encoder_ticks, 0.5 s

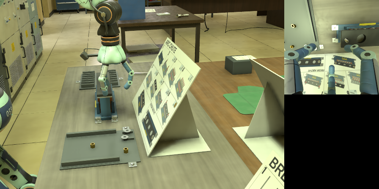R joints 20 29 95 3 49 -78, 485 -174 140, 0 0 -100, 55 83 0, 80, tips 0 -54 146, 40 23 146, -38 22 145. Torso joints 283. Base. Camera 448 -1238 530, 12 92 -37, 99 -14 -3
2270,2378,3130,2086,2604,1160,80,0,-54,146,40,23,146,-38,22,145,283,0,0,2048

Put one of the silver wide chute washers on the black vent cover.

2367,2453,2984,2094,2677,645,39,0,-33,135,20,12,133,-20,12,132,283,0,0,2048
